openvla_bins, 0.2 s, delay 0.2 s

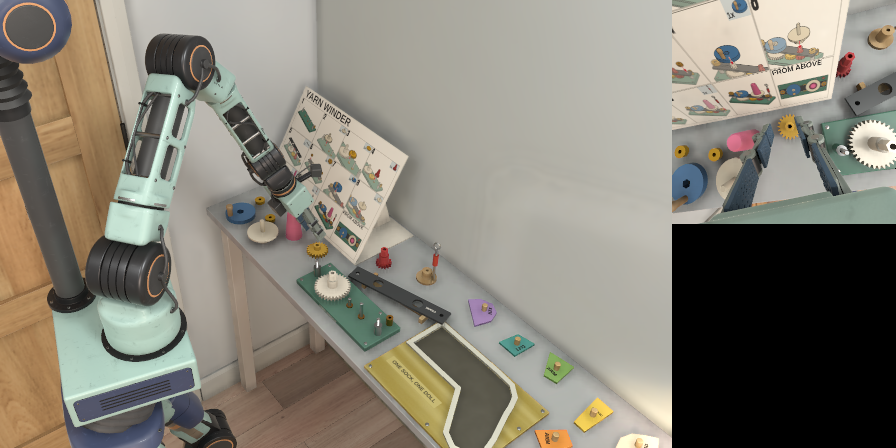R -59 9 1721, 33 52 79, 64 49 -59, 40. Base. Camera 1176, 0 -77 -63

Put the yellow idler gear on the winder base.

131 131 129 128 128 128 73 128 128 128
